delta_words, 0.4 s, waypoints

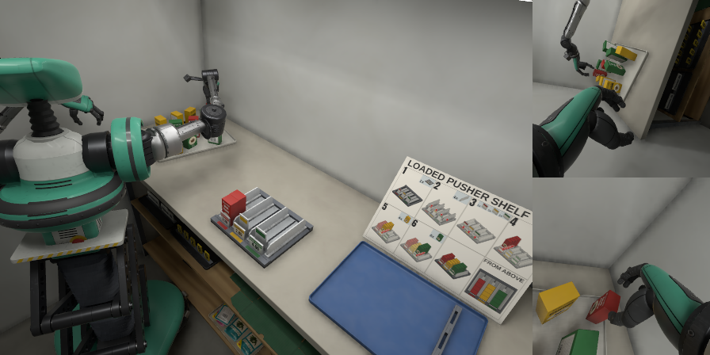R -255 638 1486, -4 98 20, -15 -20 97, 58, tips 15 10 124, 23 83 126, 7 83 125, -10 40 66, -21 39 60. L -678 609 1127, -12 92 38, -96 0 -29, 51, tips 15 -14 125, 24 -79 126, 6 -80 126, -10 -40 66, -22 -39 59. Base. Camera 772, 4 60 80, 100 -6 0

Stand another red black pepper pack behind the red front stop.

R down 42 tipaway 0 open 1t500500500i500500500m500500500r500500500l500500499 L right 0 close 1t500500500i500500500m500499500r500500499l500500500 B500500500
